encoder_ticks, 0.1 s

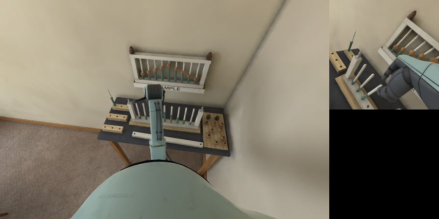R joints 4 19 113 5 -91 -5, 665 -8 1037, 6 0 -100, 100 5 6, 12, tips 20 33 149, 21 77 150, 8 52 80, -13 51 72. Torso joints 715. Base. Head -9 53. Camera 103 -12 1687, 60 -10 -79, -16 -99 0
2098,2268,3329,2102,1007,1988,12,20,33,149,21,77,150,8,52,80,-13,51,72,715,0,0,2048,1944,2646

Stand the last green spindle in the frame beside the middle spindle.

2062,2296,3312,2079,996,2014,15,19,32,149,20,79,150,8,52,86,-13,49,77,715,0,0,2048,1945,2647
